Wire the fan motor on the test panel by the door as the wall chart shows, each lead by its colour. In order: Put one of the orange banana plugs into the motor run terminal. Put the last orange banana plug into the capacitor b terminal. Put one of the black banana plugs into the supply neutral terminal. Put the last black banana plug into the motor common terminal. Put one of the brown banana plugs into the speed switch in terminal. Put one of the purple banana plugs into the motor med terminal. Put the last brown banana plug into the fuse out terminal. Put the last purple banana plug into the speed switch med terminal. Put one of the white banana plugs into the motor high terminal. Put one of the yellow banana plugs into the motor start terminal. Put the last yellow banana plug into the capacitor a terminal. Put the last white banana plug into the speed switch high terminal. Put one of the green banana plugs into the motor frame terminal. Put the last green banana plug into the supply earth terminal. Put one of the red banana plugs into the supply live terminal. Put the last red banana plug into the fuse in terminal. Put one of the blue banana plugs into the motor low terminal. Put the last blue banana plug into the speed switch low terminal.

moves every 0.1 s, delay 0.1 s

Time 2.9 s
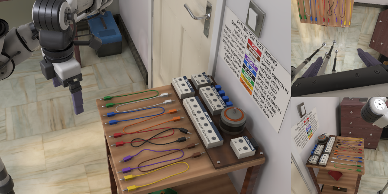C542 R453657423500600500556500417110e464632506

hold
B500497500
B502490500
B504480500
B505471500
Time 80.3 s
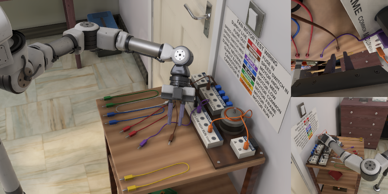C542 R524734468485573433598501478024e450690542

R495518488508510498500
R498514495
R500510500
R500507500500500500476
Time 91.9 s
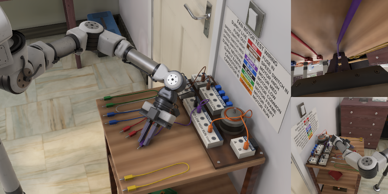C542 R498741457452565441578500437011e452689541

hold
hold
R499492500
R499479500501501500500
R502459502503502497500
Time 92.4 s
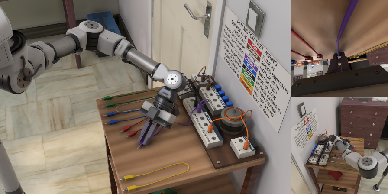C542 R497740457452565441578501437010e451689541

R507447505507504494500
R517447513513507489500
R528456520518509485500e515444491
R537470528521511481500e515447487
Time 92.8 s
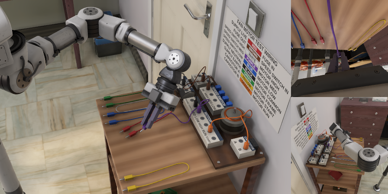C542 R504719461458579456572500431010e456670540

R542482532521512479500e511456487
R544490535521512477500
R544492535520512476500
R543493535519512475500
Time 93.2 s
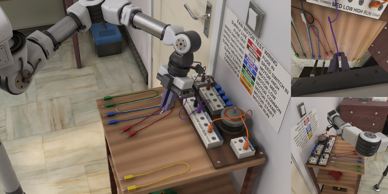C542 R519713473477596483562501421010e459658536

R542494535518512474500
R542495536517512473500
R542496535515513473500
R543498534514513473500
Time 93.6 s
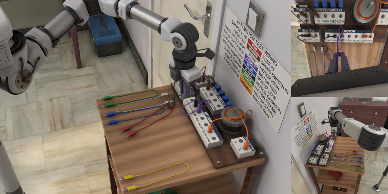C542 R538710488516598509546501411010e456648536

R544500531513512472500
R547505527512511472500
R547512522509510474500
R539525515506508482500
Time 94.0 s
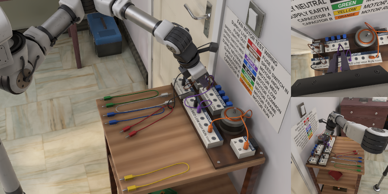C542 R554711497548586518533501406010e453649538

R526535509503505490500
R513533504
R504524501
R500512499
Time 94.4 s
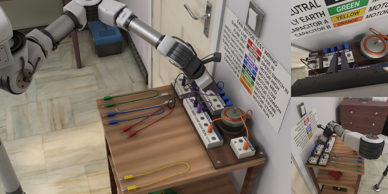C542 R563722501560578518528501404010e455657539

hold
R500501500
hold
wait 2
R500504501
